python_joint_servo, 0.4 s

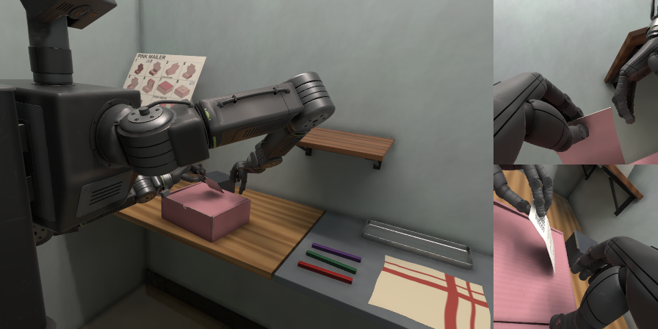R joints 112 41 -143 97 7 11 95, 555 -138 153, 8 25 -97, 60 76 24, 52, tips 13 7 104, 18 72 106, 3 72 105, -10 72 102, -23 74 92. L joints 4 9 -31 108 -30 -6 53, 524 -27 170, 71 -57 -41, -47 4 -88, 0, tips 13 -35 103, 17 -43 105, 4 -45 104, -11 -46 102, -23 -42 92. Torso joints 742. Base. Camera -332 -563 528, 87 39 -29, 42 -90 7
right.servo_j([1.957, 0.724, -2.490, 1.698, 0.125, 0.200, 1.665])
right.gripper.move(0.052)
right.move_thumb(0.013, 0.007, 0.104)
right.move_index(0.018, 0.072, 0.106)
right.move_middle(0.003, 0.072, 0.105)
right.move_ring(-0.010, 0.072, 0.102)
right.move_little(-0.023, 0.074, 0.092)
left.servo_j([0.068, 0.152, -0.534, 1.877, -0.520, -0.096, 0.926])
left.gripper.move(0.000)
left.move_thumb(0.013, -0.035, 0.103)
left.move_index(0.017, -0.043, 0.105)
left.move_middle(0.004, -0.045, 0.104)
left.move_ring(-0.011, -0.046, 0.102)
left.move_little(-0.023, -0.042, 0.092)
torso.move(0.742)
base.move(0.000, 0.000, 0.000)

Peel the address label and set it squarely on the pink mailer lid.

right.move_index(0.018, 0.072, 0.105)
right.move_little(-0.023, 0.073, 0.092)
left.servo_j([0.064, 0.148, -0.535, 1.877, -0.522, -0.095, 0.925])
left.move_thumb(0.014, -0.045, 0.100)
left.move_index(0.017, -0.035, 0.101)
left.move_middle(0.004, -0.041, 0.102)
